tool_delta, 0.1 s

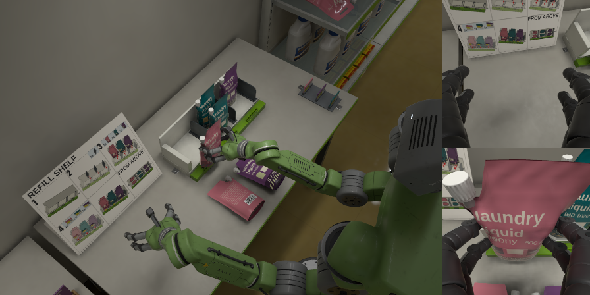R -35 1221 848, -69 52 51, 59 0 81, 78, tips 18 -48 147, 18 46 147, -18 45 147, -18 -44 147. L -208 1131 494, -46 71 54, 77 0 64, 124, tips 19 70 147, 18 -70 146, -18 -70 147, -18 70 146. Base. Camera 2195, 0 83 56, 100 0 0

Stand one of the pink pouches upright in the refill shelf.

R518499540500500500485t500504500i500496500m500496500r500501500 L500500501500500500501t500500500 B500500500
